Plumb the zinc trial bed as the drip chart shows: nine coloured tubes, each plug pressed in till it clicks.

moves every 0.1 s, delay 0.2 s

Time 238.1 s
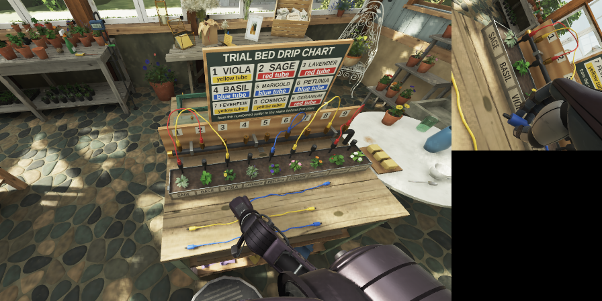C548 R510651312519593532443484580008t513529604i521549606m505550605r492536547l482535543e569623239 E483549

R461487499514494488500
R461488503515494488500
R463490507515494488500
R464491511515494487500
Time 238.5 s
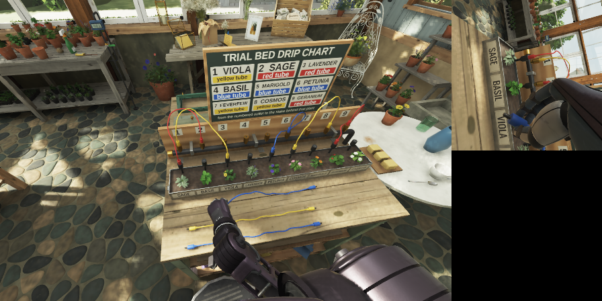C548 R495645311531580552433479572009t513528604i521549606m505550605r492536547l482535543e555628237 E483549

R467493518514494487500
R469494524514494487500
R471494531514493488500
R474495537514493488500t503514496i498491497e484500537
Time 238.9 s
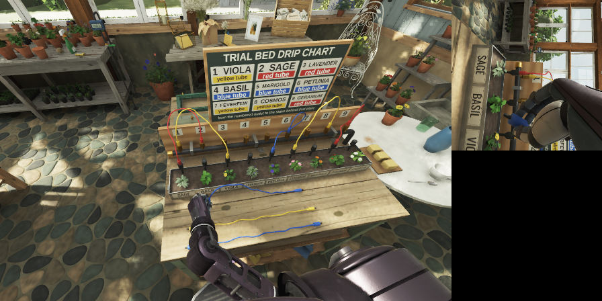C548 R482641317539561569424478562009t513528604i521549606m505550605r492536547l482535543e543630241 E483549

R477496544514493488500t503516494i497490496m500493497e487498541
R481498549514494488500t503518494i497489496e488496543
R487500552514494488500e491493542
R492501554513494488500e495491542
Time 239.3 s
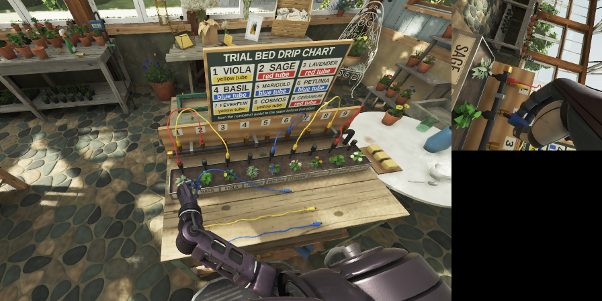C548 R473639330541542581417481552009t513528605i520549606m505550605r492536547l482535543e535631255 E483549

R500504553511495491500e500489539
R508507551508496493500
R513510544505497496500
R513511537502498498500
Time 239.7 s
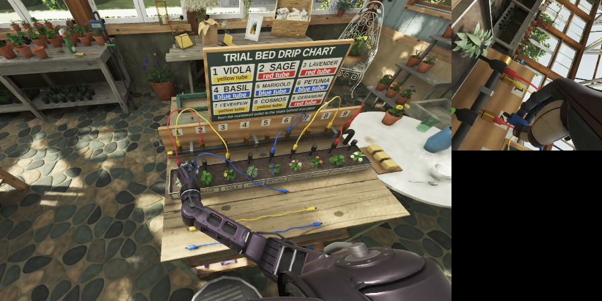C548 R470639353539518590410486542008t513529605i520550606m505550605r492536547l482535543e532627271 E483549

R509511524501499499500
R505511513
R501508504t502515494i498489496m500494497
Rt501512496i498491497m500496498
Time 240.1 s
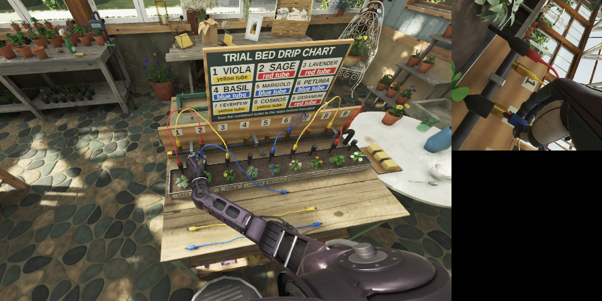C548 R474642366538514592409488539008t513529605i520550606m505550605r492536547l482535543e533624280 E483549

hold
hold
R500500499i499491497m500495498
hold
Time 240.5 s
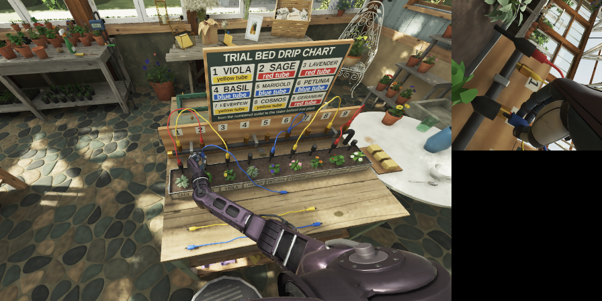C548 R474644368538514592409488539009t513529605i520550606m505550605r492536547l482535543e532623281 E483549

R500500499
hold
hold
R500502498502500500500
R500505498503501499500
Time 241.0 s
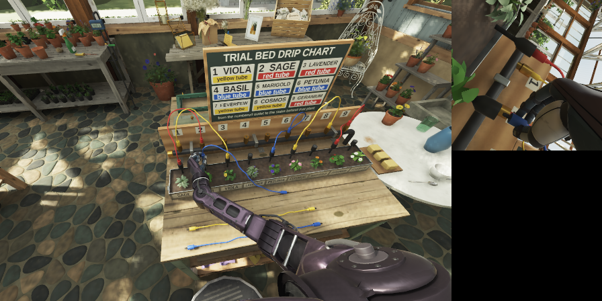C548 R475644368538514592409488539009t513528605i520549606m505550605r492536547l482535543e533623281 E483549

R500506498
R499505499501500500500
R499505499
R499505499
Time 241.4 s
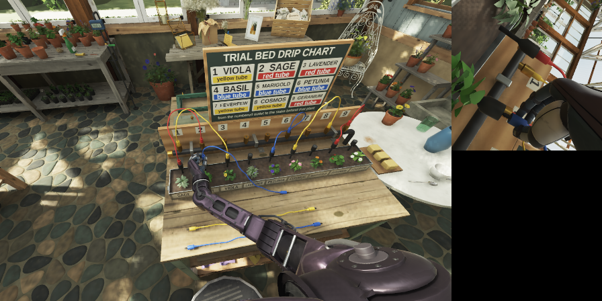C548 R475646367538511592409487540009t513528605i520549606m505550605r492536547l482535543e532623281 E483549

R500505499t502513496i498490497
Rt503515495i498490496m500494498
Rt503516494i497489496m500493497
Rt503517494
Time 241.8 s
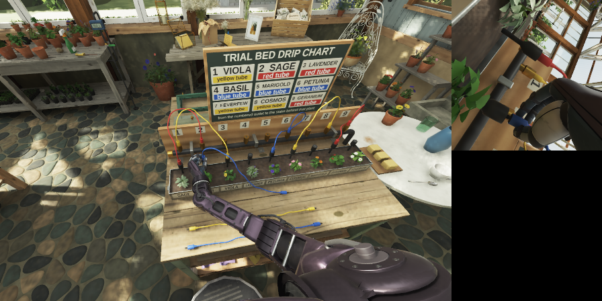C548 R475647367538511592409486539009t512529605i520549606m505550605r492536547l482535543e531623281 E483549

hold
R500503499t504524490i498485494m500489495
R500505499t505526488i498484493m499488494
R501507499
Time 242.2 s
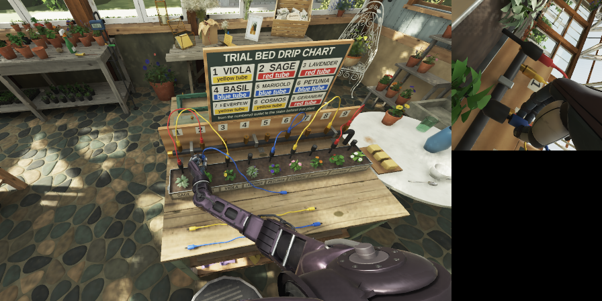C548 R475647367538511592409486539009t512529604i519549606m505551605r492536547l482535543e531623281 E483549

R502508499i496484493
R502509498m500488494
R502510499m501487494
R502511499
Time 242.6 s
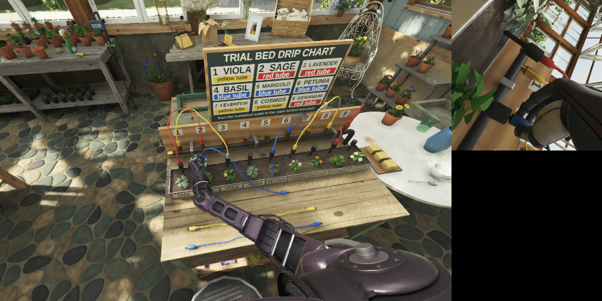C548 R475648368538510592409486539007t511530604i519549606m504550605r492536547l482535543e531623282 E483549

R502511500
R502512500
R502513500t507525488i501484493m498487494
R502512500
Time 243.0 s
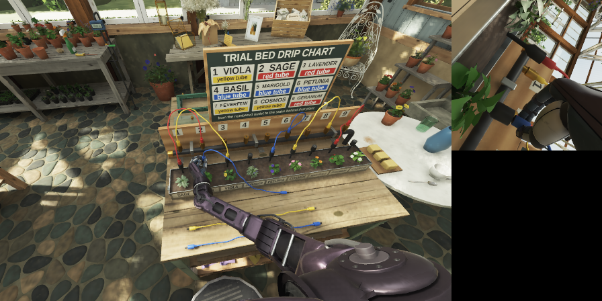C548 R475650368538510592409486539008t509530604i516550606m506551605r492536547l482535543e531623282 E483549

R502510499
hold
hold
R501504499
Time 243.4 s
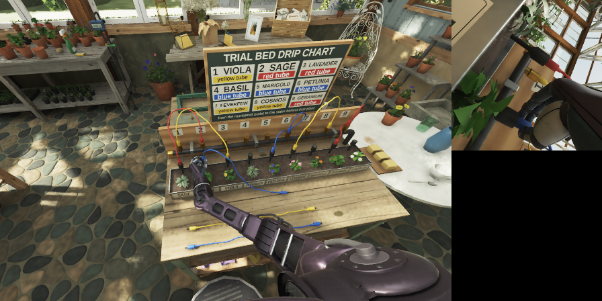C548 R475651368538510592409486539007t506531603i518550606m504552605r492536547l482535543e530623282 E483549

R500500499t507519493i499488496m500489496
R500499499t502507498i500496499m500496499
Rt499499500i500501500m500501500
Rt499497500i499503500m500503500
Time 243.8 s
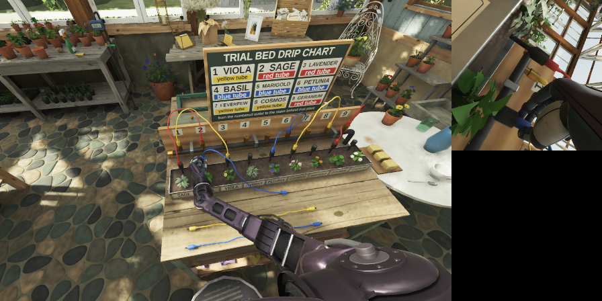C548 R475651367538510592409486539008t507530603i518550606m504552605r492536547l482535543e531623282 E483549

Rt500496500i499504500m500504500
hold
Rt500497500i500502500
Rt503498500i501501499m501499499r500499504l500499501
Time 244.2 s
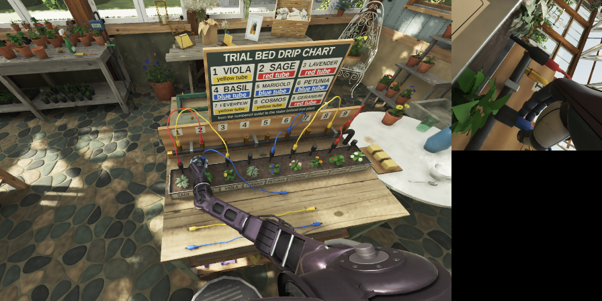C548 R475651367538511592409487539016t506527604i518554606m504556606r492536547l482535543e531623281 E483549

R499499498t505496500i502503499m501501499r500499503l500498504
R496497490t505497501i502502500r500499506l500499503
R494494480l501499505
R492490469501501501500t502499500r500499504
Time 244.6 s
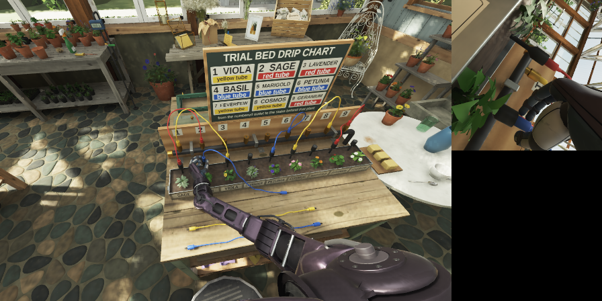C548 R475651366538511592409487539021t510523604i519556605m505556605r492535550l482533545e531623281 E483549

R494486461501502502500t501500500r500500502l500500503
R499483454502504506500t501500500r500500501
R506483451503506510500l500500501
R514485455503508514500
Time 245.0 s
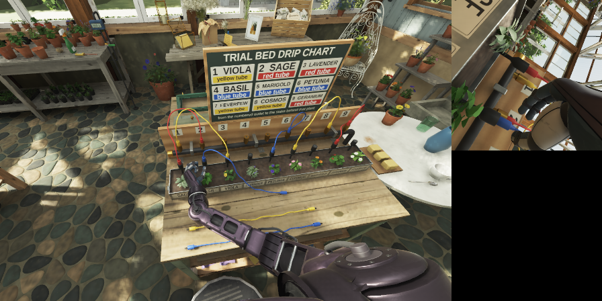C548 R473647356539511591410485540023t512522604i520557606m505557605r492534555l482533549e533626273 E483549

R520488463502509516500
R526492474501509518500
R530496482499509518500
R533499490497508518500
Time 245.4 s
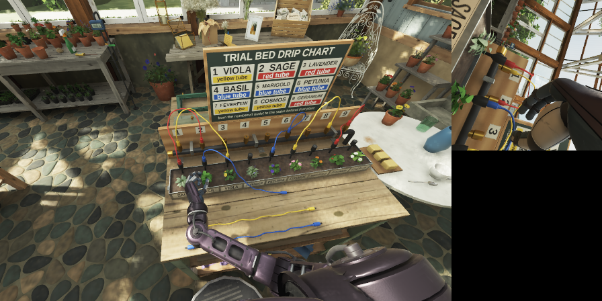C548 R479641338546518587419467549023t512522604i520557606m505557605r492534555l482533550e538630260 E483549

R535500494496507518500
R539500498495507518500
R541501500493507518500e528496491
R543502503491506517500
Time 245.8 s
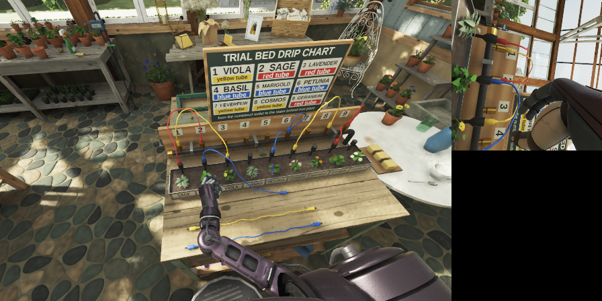C548 R493641333548534581436451559023t512522604i520557606m505557605r492534555l482533550e546630253 E483549

R545503506490506516500
R547503507489506516500
R547503508488506515500
R547503509487505514500e536485502
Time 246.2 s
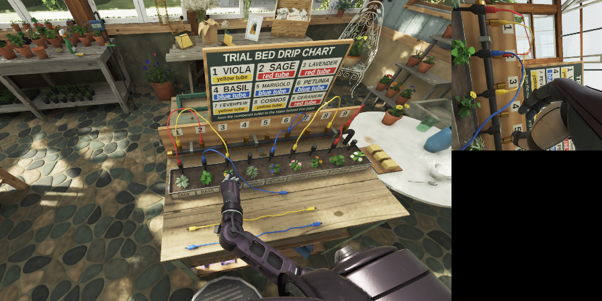C548 R511643335544555571453446570023t512522604i520557606m505557605r492534555l482533550e558628250 E483549

R547504510487505514500e537482506
R547506511486506513500e537480509
R546507511485506512500
R543507511484506511500
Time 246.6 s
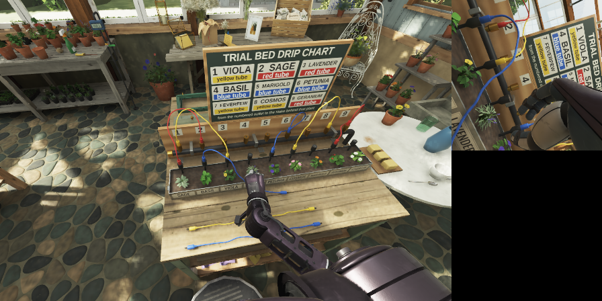C548 R530645338535574557469452582023t512522604i520557606m505557605r492534555l482533550e572622250 E483549

R541508511484506511500
R539511510483506511500
R536512510483506510500
R533515510483507510500
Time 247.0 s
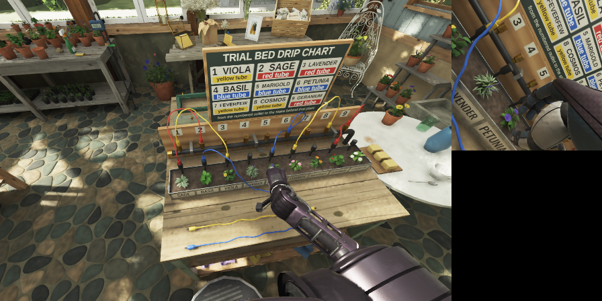C548 R547649342526589537483467593023t512522604i520557606m505557605r492534555l482533550e585613254 E483549

R528519509483507509500
R521524507484506508500
R515525505486505506500
R508523503491504504500
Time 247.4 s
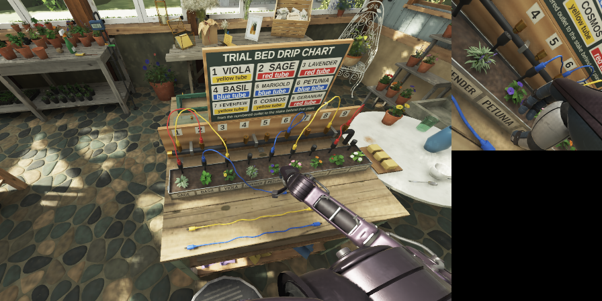C548 R559656345515598513495488599023t512522604i520557606m505557605r492534555l482533550e592606260 E483549

R503520501495503502500
R500512500
R499505499499500500500
Re503496502
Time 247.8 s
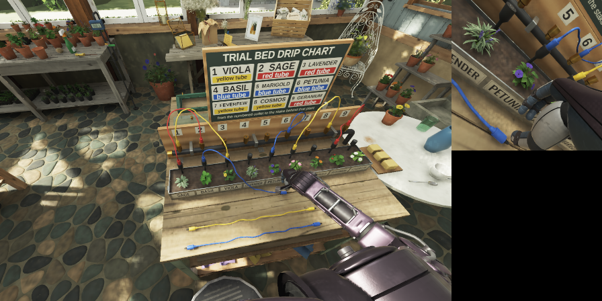C548 R562664345511599501500499600023t512522604i520557606m505557605r492534555l482533550e591606264 E483549

hold
hold
hold
hold
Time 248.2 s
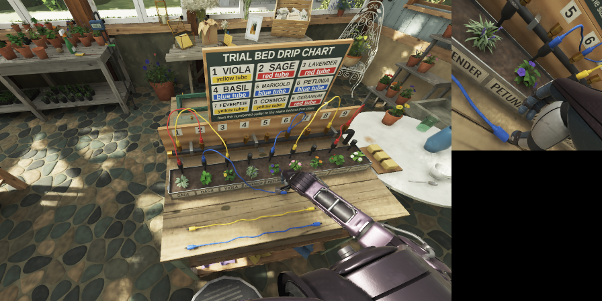C548 R562666345510599500500500600023t512522604i520557606m505557605r492534555l482533550e591605265 E483549

R499499500
hold
hold
R499499500
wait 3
R497510498500501499500t500503500i500497499m500499500
R496520497500502498500t501508498i500494498m500497499r500500499l500500499
R497526497t500503500i500498500m500499500r500500501l501500500
R499526498500501499500t500506498i499497499m500497499r500500499l500500499
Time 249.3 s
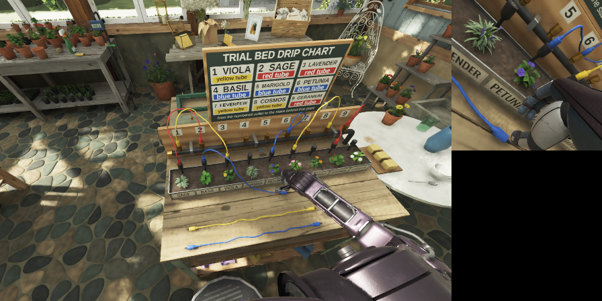C548 R562666345511599500500500600022t513522604i520556606m505557605r492534555l482533550e590606265 E483549

R501522498t499497501i500502501m501500501r500500501l500500501
R501518499t500496501
R501512499
R500509500i500501500
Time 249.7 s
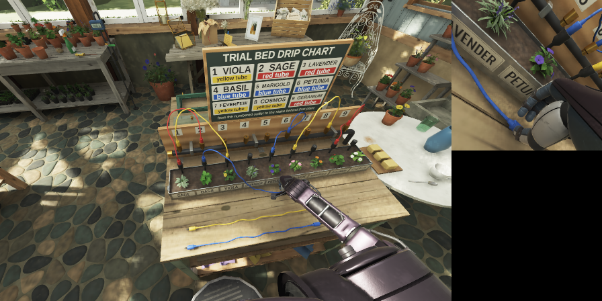C548 R562677344512599500502500600013t513528603i519553605m505555604r492534555l482533549e585611264 E483549

R499505500
R499502500
hold
Rt500505500i501496500m500494500
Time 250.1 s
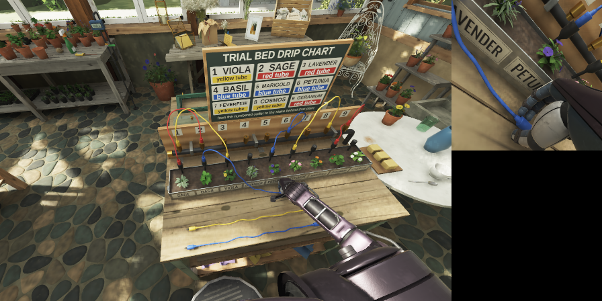C548 R562680345512599500502500600019t513523605i520554605m506556605r492534556l482533550e584612264 E483549

hold
Rt500505500i500496500m500494500
Rt500501500i500495500m500498500
Ri500495500m499499499
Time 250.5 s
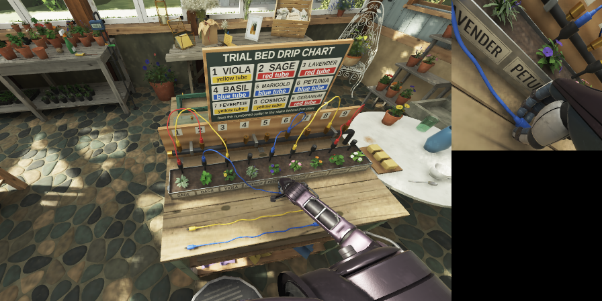C548 R563680345512599500502499600012t513527605i520552605m506551606r492534556l482533550e584612264 E483549

Ri500494500
Ri500494500
Rt500505499i499498499m500498499
Rt501511497i498496498m500495499r500500498l500500499
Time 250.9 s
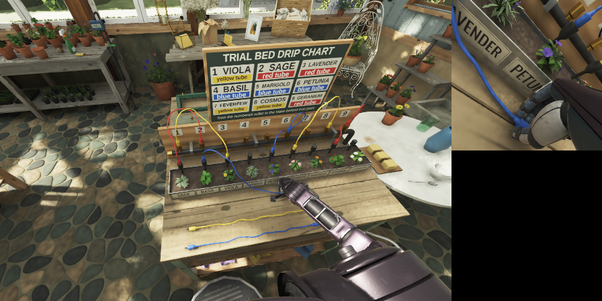C548 R563680345512599501502499600011t513526605i521548606m505551605r492534556l482533550e584612264 E483549

Rt502517494i498493496m500493497l501500498
Rt502518493i498491496m500492496r500500497
Rt501517494i498490496m500491496l501500498
Rr500500498l501500498
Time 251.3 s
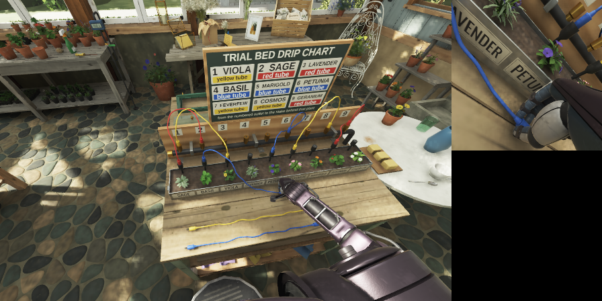C548 R562680345512599500502499600008t513529604i520548606m505550605r492534554l482533549e584612264 E483549

Rm499492496r500500498l500500498
Ri498491497r500500498l500500498
hold
R500497498t502517494r500500498l500500498
R500489497500501501500
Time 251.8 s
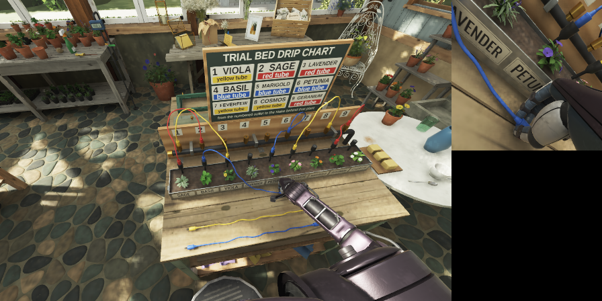C548 R562680345512599500502499600007t513529604i520548605m506550605r492534552l483533547e584612264 E483549

R499477496501502503500t501514495i498492497m500493497r500500498l500501498
R498468494502502507500t501512497i499493498m500494498r500501498
R497463493504503511500t501513496i499493497
R495461492505504514500t501515495i498492497m499492497l500501499
